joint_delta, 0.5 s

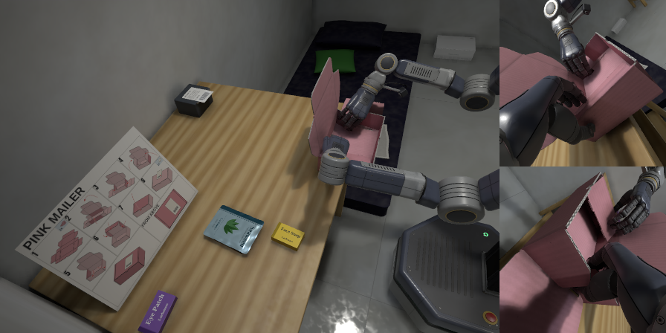R joints 21 28 -21 74 51 -77 -98, 563 -132 800, 44 5 -90, 2 100 7, 0, tips 19 42 122, 20 54 126, 5 50 124, -12 46 120, -27 47 109. L joints 1 39 6 59 53 -91 -100, 572 75 841, 25 -31 -92, 8 95 -30, 40, tips 16 -21 124, 21 -75 125, 4 -77 124, -12 -84 122, -28 -86 109. Torso joints 566. Base. Camera 473 750 1613, 34 -56 -76, -91 -38 -14

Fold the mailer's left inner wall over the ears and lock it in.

R498493498477494516485501t501532482i498476488m500491495r500499499l500500500 L501501500496499501498520t499512500i500489500m500494501r500500500 T499 B500500500
